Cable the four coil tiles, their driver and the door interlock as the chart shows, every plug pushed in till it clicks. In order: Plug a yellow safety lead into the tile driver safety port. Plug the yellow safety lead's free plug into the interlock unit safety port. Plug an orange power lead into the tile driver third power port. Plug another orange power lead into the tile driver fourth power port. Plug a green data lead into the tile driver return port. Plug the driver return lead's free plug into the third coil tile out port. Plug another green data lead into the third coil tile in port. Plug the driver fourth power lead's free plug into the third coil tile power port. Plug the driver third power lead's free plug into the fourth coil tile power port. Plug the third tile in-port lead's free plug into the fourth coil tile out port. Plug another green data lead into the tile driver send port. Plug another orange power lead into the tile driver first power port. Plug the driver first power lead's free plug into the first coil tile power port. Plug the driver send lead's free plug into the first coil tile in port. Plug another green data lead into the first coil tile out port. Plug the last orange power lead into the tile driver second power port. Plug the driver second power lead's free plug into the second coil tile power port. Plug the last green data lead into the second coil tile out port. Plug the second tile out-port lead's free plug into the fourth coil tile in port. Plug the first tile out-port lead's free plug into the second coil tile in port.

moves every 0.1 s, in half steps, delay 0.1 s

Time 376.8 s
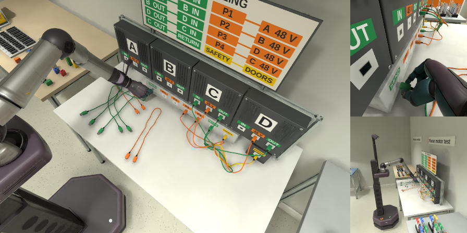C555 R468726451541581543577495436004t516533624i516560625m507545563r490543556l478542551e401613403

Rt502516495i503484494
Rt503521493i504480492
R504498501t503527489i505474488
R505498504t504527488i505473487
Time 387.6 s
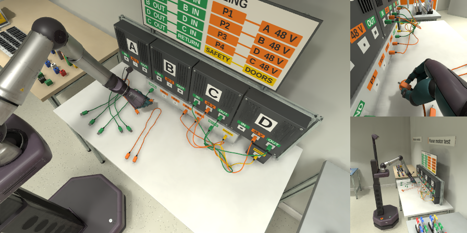C555 R471719427548577542565500424003t517534624i516560625m506545563r490543556l478542551e399601401

R523496492502454499500t500509497i501491497
R524502496502456499500t500511497i502489497
R526510503501462498500t500507498i501493498
R530518512501468498500t500509497i501491497
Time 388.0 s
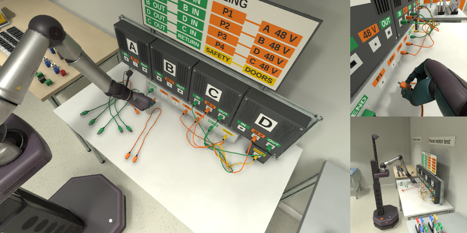C555 R474719427537576554582500443003t516534624i516560625m506545563r490543556l478542551e400601400

R533524522501476498500t501511497i502488496
R535530530502484499500t500507498i501493498
R534532534502490501500t500509497i501491497e520546503
R529530531t500508498i501492498e511544507
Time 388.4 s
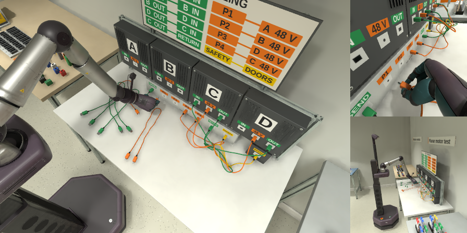C555 R479723431531575558589500454003t517534624i516560625m506545563r490543556l478542551e405606399

R519520520t500507498i501493498e504534507
R509510511
hold
hold
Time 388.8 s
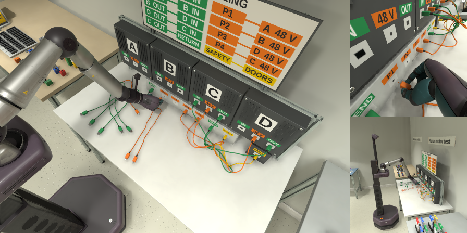C555 R482726434529575559589500455003t516534624i516560625m506545563r490543556l478542551e406610400

hold
R506498502491502504500
R511498505483504508500
R513496512478506511500
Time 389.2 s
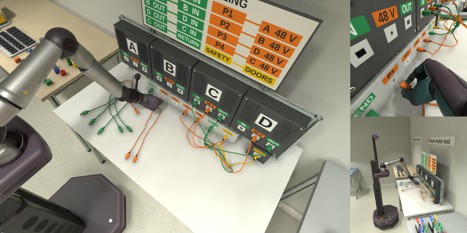C555 R482727435529577557589500454003t516534624i516560625m506545563r490543556l478542551e404611401

R512496516478506513500e473508515
Re490504506
R504496507490502506500
R502498501495500503500
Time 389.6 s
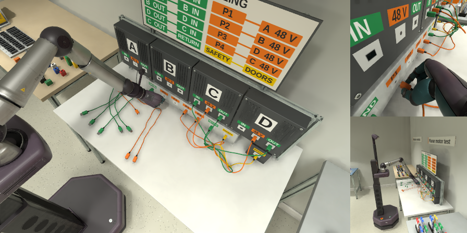C555 R484727437526584548588500452003t516534624i516560625m506545563r490543556l478542551e400611403

hold
hold
hold
hold
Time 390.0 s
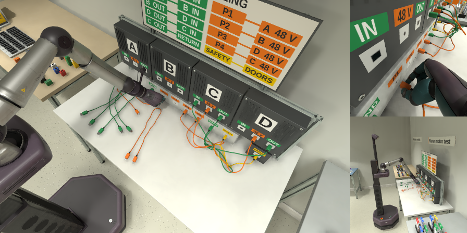C555 R484727437526585546588500452003t516534624i516560625m506545563r490543556l478542551e401611403

R499498496
hold
R501498498502500501500
R501498502
R505498505
R506500508
R507500506
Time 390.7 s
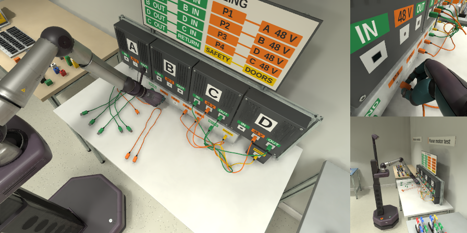C555 R485726437525585547588500452003t516534624i516560625m506545563r490543556l478542551e402611402

hold
hold
Rt501509498i502490497
Rt501511497i502488496
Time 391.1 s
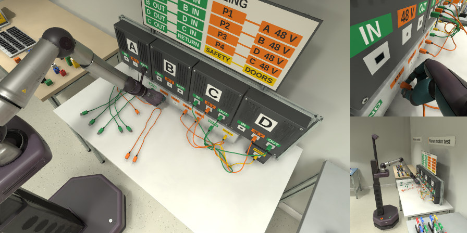C555 R485727438525585547588500452003t516534624i516560625m506545563r490543556l478542551e402612402

Rt501513496i502486495
Rt502517494i503482493
R500496500t503527488i505473487l500500501
R500494500
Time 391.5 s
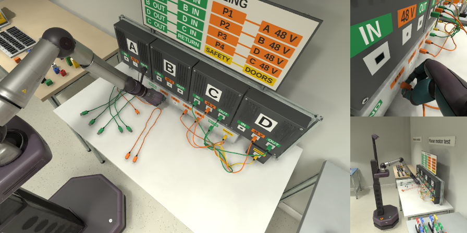C555 R485727438525585547588500452002t516535624i516560625m506545562r490543556l478542551e402612402

R499494502t503528487i505472486
R502494507i505471486
R503496511l501500500
R506496516
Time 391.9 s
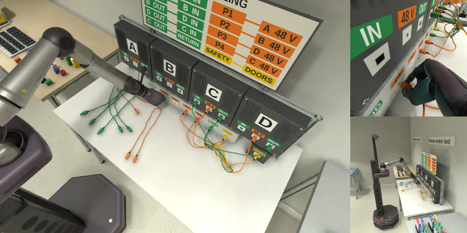C555 R485726438525585546588500452001t515536623i516560625m506545562r490543556l478542551e403611402

R507498519
R507498521t505526488
R507496521
R507496521
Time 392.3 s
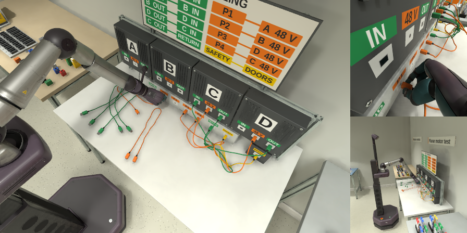C555 R486726439526585546587500451001t513536623i516560625m506545562r490543556l478542551e405612401

Rt505527488
hold
hold
hold
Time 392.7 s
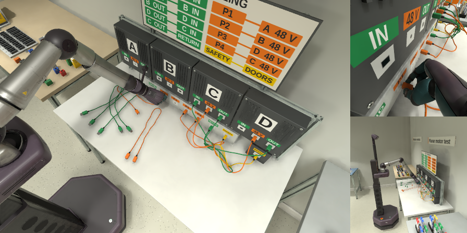C555 R486726440526585546587500451001t511537623i516560625m506545562r490543556l478542551e405612401

R503498518
hold
R502498515t505520492i504477490
R500498506t502507498i501492498
R499498498t500499500i499501500
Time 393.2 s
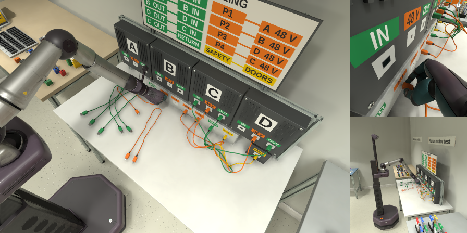C555 R486726440526585546587500451001t510537623i520560626m506545563r490543556l478542551e405612401

R497498495t501497500i496503500e485502508
R496500491500500500500t501496500i498504500e488502507
R497500489502508499500
R497500489505518497500t500498500
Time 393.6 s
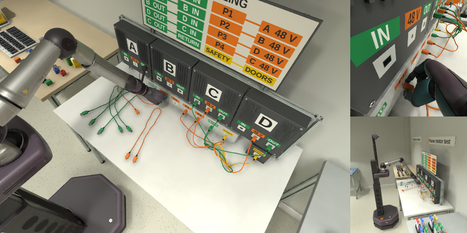C555 R486726440525585547588500452007t511532623i516564626m506545563r490543556l478542551e403612402

R495502488507524496500
R495502488507526496500
R496502491505520495500
hold
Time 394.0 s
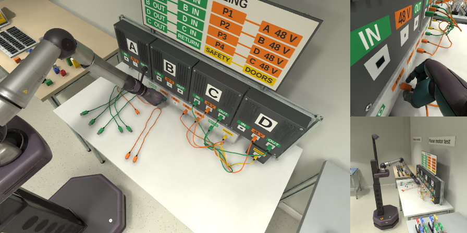C555 R486727438533583546581501441010t511531623i515565626m506545563r490543556l478542551e403613402

hold
hold
hold
Rt504498501i500494500m500499512r500497510l501497509
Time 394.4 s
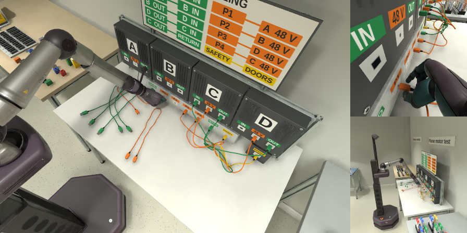C555 R486727438535582545579500439010t511530623i515565626m506545563r490543556l478542551e403613402

hold
Ri501493500
Ri501493500l500500502
Ri501493499
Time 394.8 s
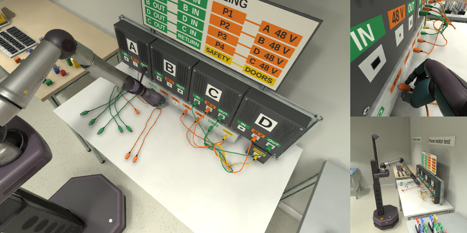C555 R486727438535582545579500438008t515528624i516558626m506544574r490540565l479539560e403613402

Ri501493499
Rt501505499i501494498
Rt501513497i502489496m500500497r500501498l500501498
Rt502521494i503482492r500500497l501500497
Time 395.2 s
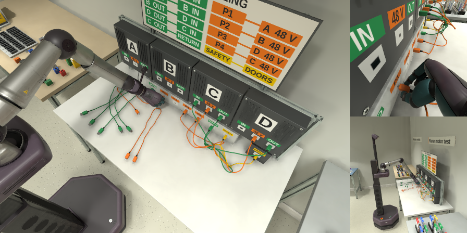C555 R486727438535582545579500438006t515528624i516554626m506544574r490540565l479539559e403613402

Rt502521493i503481491m500500497l501500497
Rt502521493i504480491m500500497r500500497l501501497
Rm500500497r500500497l501500497
Rt502519494m500500497l500500498
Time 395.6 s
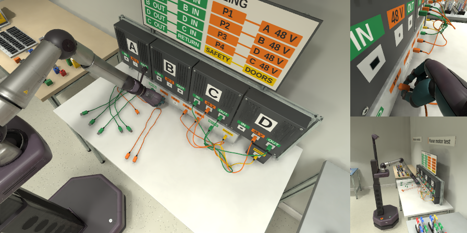C555 R486727438535582545579500438004t515530624i517554626m506544570r490540561l479540555e403613402

Rm500500497r500501497l500500498
hold
Rm500500497r500501497l500501498
hold
Rt503523492i504477489m500500497r500501498l500501498
R499496498t504529488i506471485m500501498
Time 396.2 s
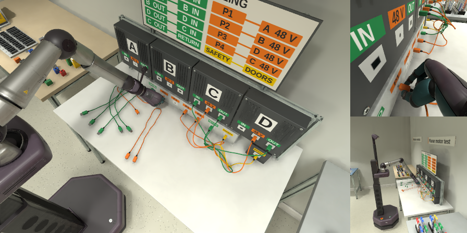C555 R486727438535582545579500438004t515530624i516554625m506544565r490541557l478540552e403613402

Rt504530488m500501498r500501499l500501499
R500496500t504530488i506469484r500502499
R502496501
R502496507
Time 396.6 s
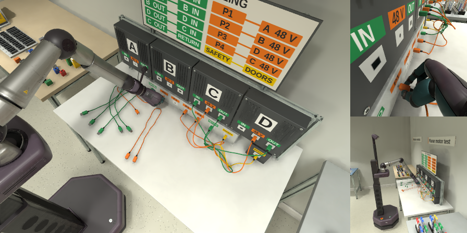C555 R486727438535582545579500438004t515531624i516554626m506545563r490543556l478542551e403613402

R505498512
R506498516
R509498519
R509498519
